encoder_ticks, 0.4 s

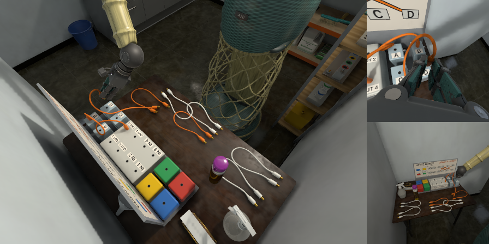R joints 125 27 27 115 57 60 -49, 789 -279 176, 56 -41 -72, -58 -81 1, 15. Torso joints 661. Base. Camera 952 336 801, -36 -35 -86, -65 76 -4
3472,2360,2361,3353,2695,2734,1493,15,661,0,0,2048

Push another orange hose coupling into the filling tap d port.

3431,2354,2353,3341,2640,2734,1532,7,661,0,0,2048
